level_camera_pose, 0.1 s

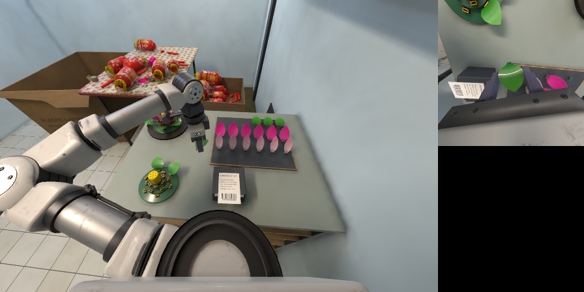R -76 421 366, 3 100 1, -25 -1 97, 50. Base. Head 0 50. Camera 568, 0 77 64, 100 0 0
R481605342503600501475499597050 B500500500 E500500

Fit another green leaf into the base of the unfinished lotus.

R470608329503600501499499600044
